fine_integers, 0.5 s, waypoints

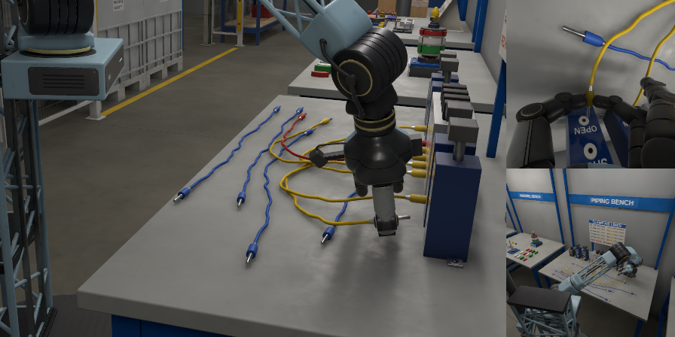R 668 -500 882, 24 23 -94, 14 95 27, 7, tips 0 -18 157, 30 95 176, 0 13 160, -30 95 176. Base. Camera 367 -1426 1293, 9 94 -33, 100 -8 4
66841,-49997,88165,2465,28823,3700,706,0,-1769,15727,3034,9454,17613,0,1267,15979,-3034,9452,17638,0,0,0

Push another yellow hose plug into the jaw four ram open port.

67685,-50334,87531,2450,28777,3711,26,0,-1369,15528,3034,9423,17627,0,669,15684,-3034,9448,17653,18,0,0
